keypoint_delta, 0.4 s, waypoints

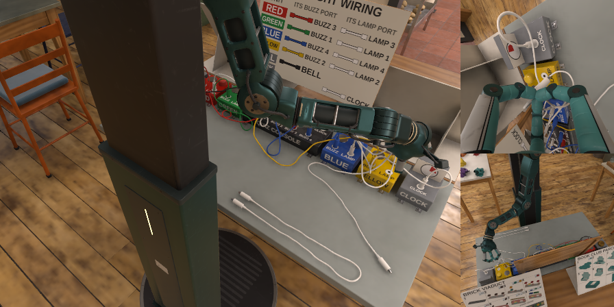R 461 646 639, 31 89 34, -94 33 0, 1, tips 0 -10 137, 5 3 135, -9 5 138. Base. Camera 781, 0 70 71, 100 -1 0

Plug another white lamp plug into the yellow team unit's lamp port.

R496490513510482526519480530t500514489i486492488m519489483 B500500500
